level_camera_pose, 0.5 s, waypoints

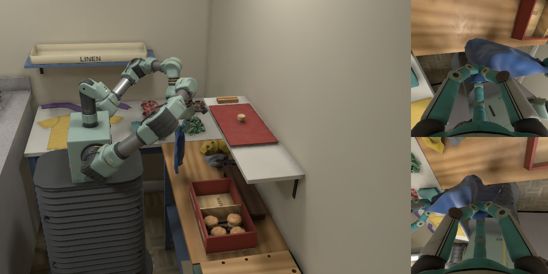R -67 861 1621, -7 96 27, -48 21 -85, 0, tips 0 -5 148, 5 2 148, -6 6 149. L -107 881 1794, 9 94 -33, 68 -30 -66, 0, tips 0 4 147, 6 -4 148, -7 -6 148. Base. Camera 1156, 2 49 87, 100 -4 0
R483715655493596527452521415000t500500500i500500500m500500500 L473720698509594467568470434000t500500500i500500500m500500500 B500500500

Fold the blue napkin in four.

R483719654494597525470522407035t500525483i470484475m531479474 L473719699506597475567477429032t500476484i472516476m529519476
